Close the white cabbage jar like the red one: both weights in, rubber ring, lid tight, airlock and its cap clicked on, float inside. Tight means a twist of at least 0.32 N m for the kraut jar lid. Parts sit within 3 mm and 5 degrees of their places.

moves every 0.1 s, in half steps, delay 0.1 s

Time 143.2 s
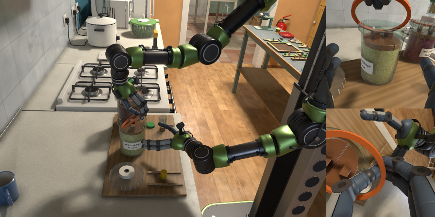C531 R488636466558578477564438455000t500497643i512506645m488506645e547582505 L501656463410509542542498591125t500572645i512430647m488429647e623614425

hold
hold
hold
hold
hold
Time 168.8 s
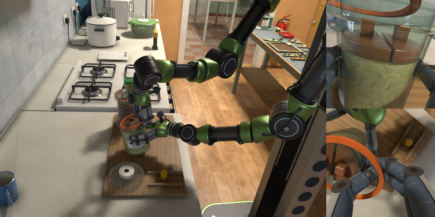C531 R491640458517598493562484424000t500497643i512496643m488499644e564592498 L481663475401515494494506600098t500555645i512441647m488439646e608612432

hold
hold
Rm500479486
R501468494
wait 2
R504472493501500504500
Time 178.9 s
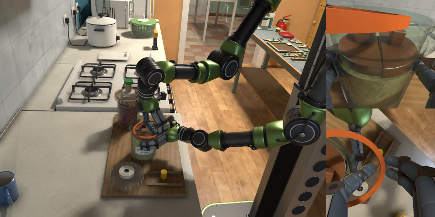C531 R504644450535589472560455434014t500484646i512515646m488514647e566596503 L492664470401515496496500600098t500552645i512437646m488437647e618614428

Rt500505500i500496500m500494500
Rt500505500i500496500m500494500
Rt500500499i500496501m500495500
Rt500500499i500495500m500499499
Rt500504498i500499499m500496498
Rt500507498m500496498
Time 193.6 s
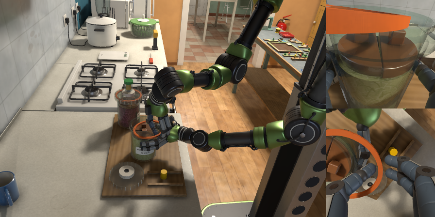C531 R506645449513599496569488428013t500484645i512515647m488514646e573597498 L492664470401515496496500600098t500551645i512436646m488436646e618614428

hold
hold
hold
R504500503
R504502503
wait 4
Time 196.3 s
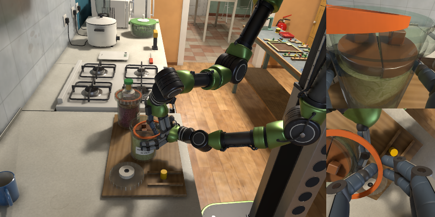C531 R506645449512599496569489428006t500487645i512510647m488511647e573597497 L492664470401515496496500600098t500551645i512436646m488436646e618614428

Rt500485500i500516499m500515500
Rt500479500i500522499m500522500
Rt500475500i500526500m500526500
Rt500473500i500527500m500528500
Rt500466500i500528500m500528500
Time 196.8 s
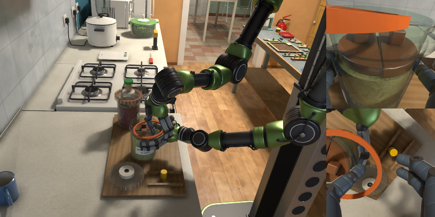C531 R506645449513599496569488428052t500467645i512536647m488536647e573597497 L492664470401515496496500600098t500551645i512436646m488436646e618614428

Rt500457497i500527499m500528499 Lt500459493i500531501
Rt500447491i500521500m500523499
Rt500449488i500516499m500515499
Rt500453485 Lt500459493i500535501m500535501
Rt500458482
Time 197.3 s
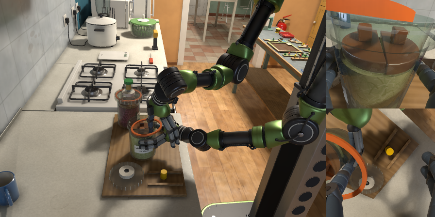C531 R507644446512599496569489429110t500444652i512571647m488572646e574597496 L490663470401514496496502600098t500554645i512439647m488439646e617613428

Rt500458479
Rt500457477
R490500520t500456476
R488488520t500457475
R485480522t500458476
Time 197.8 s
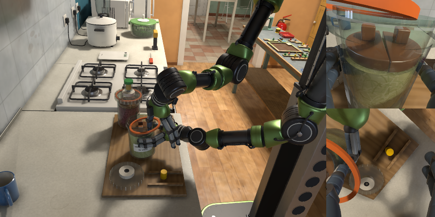C531 R507644447513599496569488429119t500437650i512574646m488573646e574597497 L489663471401514496496504600098t500558645i512443648m488442647e616613428

R481472523
R480470527
R480476529
R478482530505500505500
R478490530
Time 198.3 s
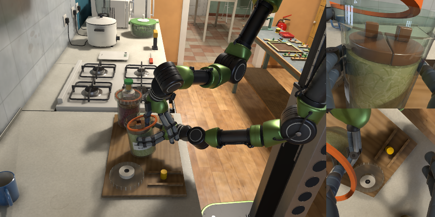C531 R506641448514599494569486429124t500433648i512574646m488573646e573597497 L489662472401514496496505600098t500560644i512445648m488444648e616613429

R475494532
R475498534505500505500
R474500536
R476502536t500461478
R476504536505500503500
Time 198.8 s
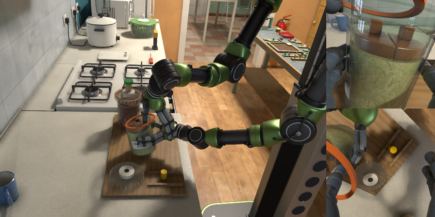C531 R503640450514599495571486431120t500436649i512574646m488573646e572597498 L489662472401514496497505600098t500562644i512448649m488446648e616613429

R476504538505500503500
R474506538505500503500
R474508540
R476510540
R476512540504500501500
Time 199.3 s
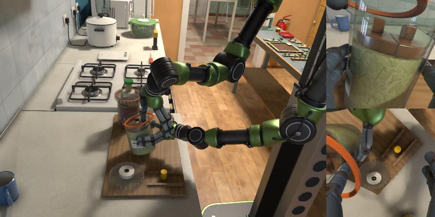C531 R501639452513599496572488432113t500443651i512574646m488573646e571597498 L488662472401514496497505600099t500564644i512449649m488446648e615613429

R475514542
R475516542504500501500
R475518544
R479520545
R485522542
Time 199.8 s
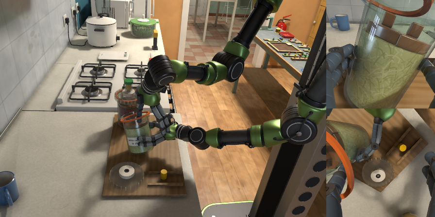C531 R497638455510599497574490434119t500437650i512574646m488573646e570596499 L490663472401514497497505600100t500567643i512454649m488447648e616613429

R493522535503506495500
R498524532 Lt500447496i500514499m500522499
Lt500453498i500508500m500516500
R505526527 Lt500461499i500501500m500508500
Rt500482486 Lt500461495i500508497m500511497
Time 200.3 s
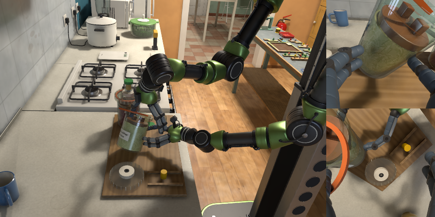C531 R495639458510599497576491436126t500406635i512574646m488573646e569596500 L494666471401516499499503600059t500542644i512467648m488465648e619614427

Rt500501500 Lt500471493i500516494m500518494
Rt500512510 Lt500479494i500519494m500520494
Rt500515512 Lt500485496i500516496m500516496
Rt500520515 Lt500490498i500512497m500512497
Rt500525517 Lt500493500i500511498m500510498
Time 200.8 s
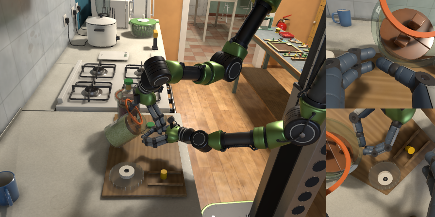C531 R495640460511599499574491433126t500399629i512574646m488573646e569597501 L492665470401516496496501600000t500500635i512486642m488486642e619614427

Rt500528517 Lt500494500i500509498m500509498
R502500502500500500500t500531517 L500500502500500500500t500494499i500510498m500509498
Rt500533516 L500498502t500493498i500511496m500510497
Rt500534515 Lt500492497i500513495m500511496
Rt500532513 Lt500491495i500515494m500512495
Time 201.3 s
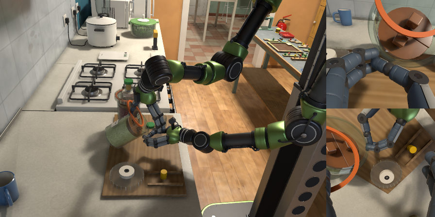C531 R494639460508600500574494433126t500415641i512574646m488573646e569597501 L493666469401516496496501600000t500494636i512489643m488491642e619614427

Rt500531511 Lt500490495i500516494m500513495
Rt500529509 Lt500489494i500516494m500514494
Rt500526507 L493490507t500488493i500516493m500514493
Rt500523506 L494490507t500488492i500517493m500516493
L497492505t500487491i500518492m500516492
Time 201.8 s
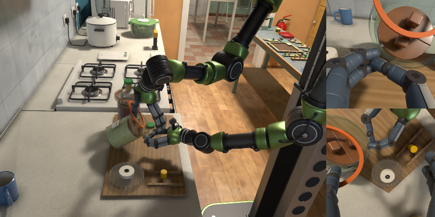C531 R494638460507600501574496433126t500428647i512574646m488573646e570597500 L494666469401516496496501600000t500492636i512491643m488492643e619614427

Rt500521505 L499492506t500487491m500517492
Rt500520505 L501494506t500486491i500519492
L503494507
Rt500518504 L503494507t500486490i500520491m500517492
Rt500517504 L503496505t500486490
Rt500516504 L505496505i500520490m500518491
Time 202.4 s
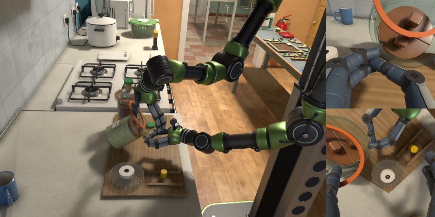C531 R494638460506600502574496433126t500429647i512574646m488573646e570597500 L495666469401516496496501600000t500492637i512491644m488494643e620614427

Rt500516504 L505498505t500485489i500520490
Rt500515504 L505498505i500520490
hold
Rt500514504 Lt500488492i500518492m500515493
Lt500493495i500514494m500510495
Rt500513504 Lt500498499i500509497m500506498
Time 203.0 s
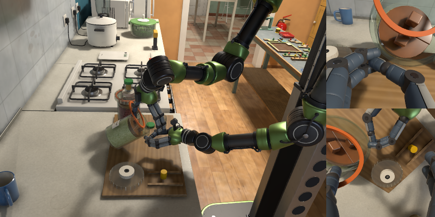C531 R494638460506600501574496433126t500428647i512574646m488573646e570597500 L495666469401516496496501600000t500491637i512491644m488494643e620614427

Lt500503502i500505499m500501500
Rt500512503 Lt500508504i500500501m500497502
Lt500511505i500498501m500494502
Rt500511503
R502500502500500500500 L500500502500500500500
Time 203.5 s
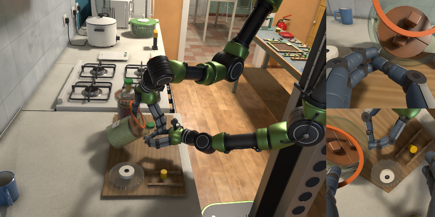C531 R494638460506600501574496433126t500428646i512574646m488573646e570597500 L495666469401516496496501600000t500496639i512487647m488492645e620614427

Rt500511504 Lm500498501
Rt500509503
R500500502t500502501 Lt500502502
Rt500499500 Lm500501500
Rt500497499 Lt500492497i500508497m500508497
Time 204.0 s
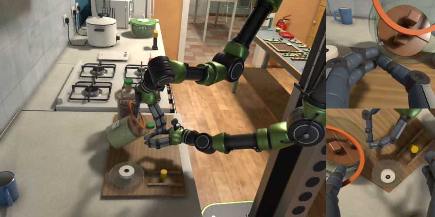C531 R494638460505600502574497433121t500435649i512574646m488573646e570597500 L496667469401516496496501600000t500502642i512488646m488487647e621614427

Rt500496499 Lt500481488i500518491m500518491
Rt500495498 Lt500474481i500524487m500524487
R500502502t500494498 Lt500480486i500519490m500519490
R497502504t500494498 Lt500482487i500518490m500518490
R495502503t500493498 Li500518490
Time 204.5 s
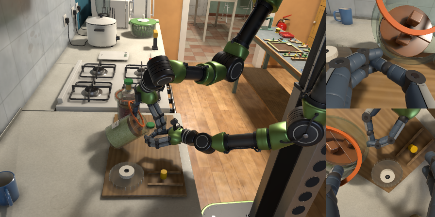C531 R494638460506600502574497433126t500431647i512574646m488573646e570597500 L495666469401516496496501600000t500493638i512495643m488495643e620614427

R493502505 Lt500482487
Rt500496498
R493500503
R495502505 Lt500485490i500516492m500515492
R495502505 Lt500491493i500511495m500510495
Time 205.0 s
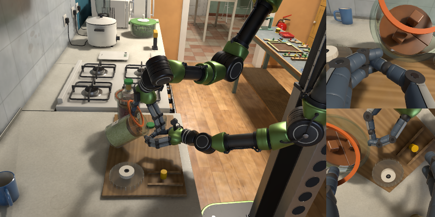C531 R493638460506600502574497433126t500425645i512574646m488573646e569597500 L495667469401516496496501600000t500493638i512495643m488495643e620614427

Lt500496497i500506498m500506498
Lt500501500i500502500m500501500
Rt500499500 Lt500506503i500497501m500496502
Lt500509504i500494502m500494502
Lm500494502
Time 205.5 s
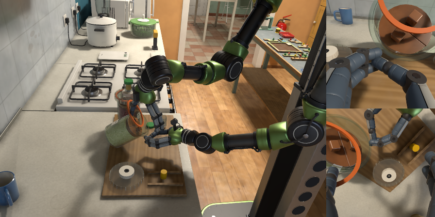C531 R492638460506600502574497433126t500424645i512574646m488573646e569596500 L495667469401516496496501600000t500496639i512493645m488493645e620614427

Rt500501500
R499500504 Lt500500501i500501500m500501500
Lt500486493i500512495m500512495
Lt500483491i500515494m500514494
L506500501t500495496i500508496m500507497
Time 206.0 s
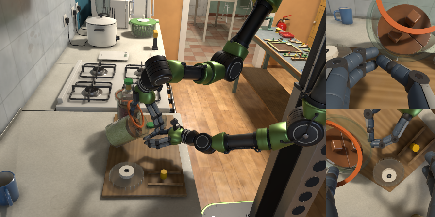C531 R492638460506600502574497433126t500425645i512574646m488573646e569596500 L495667469401516496496501600000t500499642i512490646m488491645e620614427

L510500502t500512503i500498500m500497501
L514502503t500520505i500493502m500493502
L514502503t500517505
L514502503
L514500503t500505501i500498500
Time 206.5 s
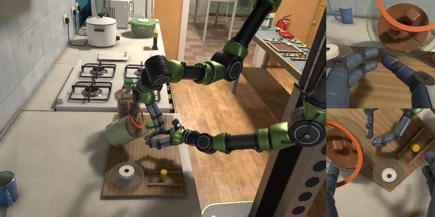C531 R492638460506600502574497433126t500425645i512574646m488573646e569596500 L497667469401516496496501600008t500512644i512487646m488487646e622614426

L514502503t500503501
L514502503
Rt500499500 L514502503t500500501
L514502503t500499500
Rt500498500 L514502503
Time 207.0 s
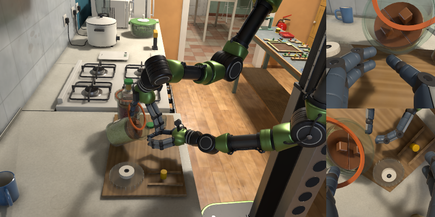C531 R492638460506600502574497433126t500427646i512574646m488573646e569596500 L499668469401516496496501600015t500517646i512485646m488485647e623614426

L512502502
Rt500497499
Rt500496498
hold
Rt500496498
